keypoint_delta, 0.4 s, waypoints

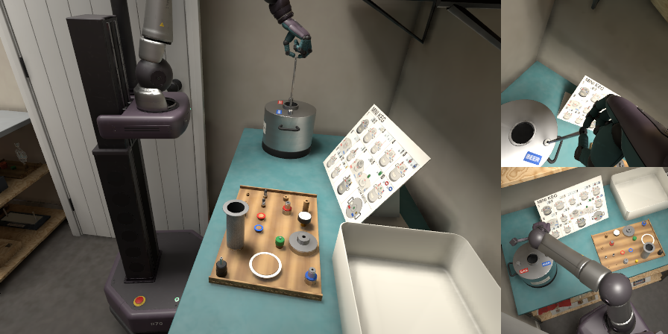R 176 211 1132, -5 100 -1, 97 5 -25, 3, tips 17 33 106, 19 58 108, 6 43 67, -10 41 60, -21 40 54. Base. Camera 1394, 2 51 86, 100 -4 0

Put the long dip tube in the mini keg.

R500512500506500499497499501t500502499i500496498m500500500r500500500l500500500 B500500500
